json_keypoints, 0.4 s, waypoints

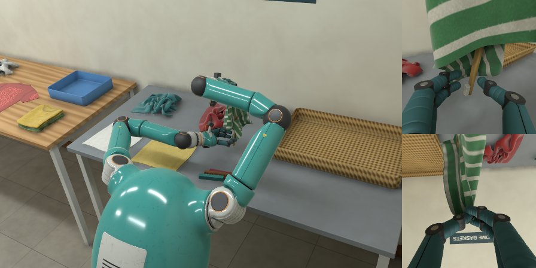R 566 -12 390, 91 0 -42, 0 100 0, 0, tips 0 -3 142, 12 2 143, -12 7 145. L 572 2 118, 79 -54 -30, -57 -82 -1, 30, tips 0 24 145, 12 -23 147, -12 -23 147. Base. Camera -714 -715 1153, 68 47 -56, 50 -86 -10
{"right": {"points": [456.6, -12.5, 439.6, 565.7, -22.1, 389.5, 565.6, -2.1, 389.6], "thumb": [0.0, -2.5, 141.9], "index": [11.5, 1.9, 143.2], "middle": [-11.5, 7.3, 144.8]}, "left": {"points": [477.5, 66.8, 153.8, 557.9, -18.2, 117.5, 586.0, 22.8, 117.9], "thumb": [0.0, 23.9, 145.5], "index": [11.5, -23.1, 146.7], "middle": [-11.5, -22.6, 146.8]}, "base": [0.0, 0.0, 0.000]}

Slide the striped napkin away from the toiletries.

{"right": {"points": [456.4, -12.4, 439.7, 565.5, -21.9, 389.7, 565.4, -1.9, 389.7], "thumb": [0.0, 13.7, 132.0], "index": [11.5, -9.1, 137.2], "middle": [-11.5, -8.5, 137.4]}, "left": {"points": [479.6, 59.7, 150.8, 560.0, -25.3, 114.4, 588.1, 15.6, 114.9], "thumb": [0.0, 24.0, 145.4], "index": [11.5, -23.2, 146.7], "middle": [-11.5, -22.5, 146.7]}, "base": [-0.1, 0.0, 0.000]}
